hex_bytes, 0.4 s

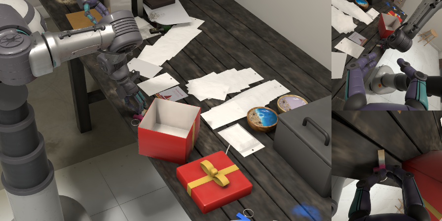R -74 886 1064, 42 89 -17, 82 -45 -35, 0, tips 0 -7 95, 8 3 96, -8 3 96. L -181 680 1207, 49 59 -64, -57 -34 -75, 34, tips 0 23 96, 8 -22 97, -8 -22 97. Camera 915, 0 64 77, 100 0 0

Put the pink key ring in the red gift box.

8588277D0B948458AEA2C8007A280480086A80280085F802800800800800800800975800800800800800800800800800
